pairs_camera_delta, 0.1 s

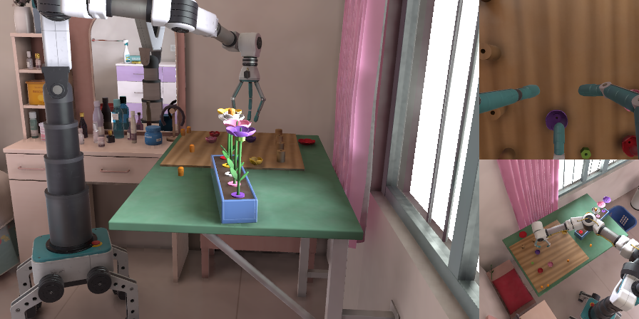R 33 -163 1789, -4 98 17, -79 -13 60, 59, tips 0 -36 199, 31 18 200, -31 18 199. Base. Camera 1253, 2 -96 -28

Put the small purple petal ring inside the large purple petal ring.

position x=+10 y=+17 z=+64 rotation rx=+5.9 ry=+1.0 rz=-1.1 grip=+1 thumb thumb_x=+0 thumb_y=+0 thumb_z=+0 index index_x=+0 index_y=+0 index_z=+0 middle middle_x=+0 middle_y=+0 middle_z=+0 | base forward=+0 left=+0 turn_left=+0.0
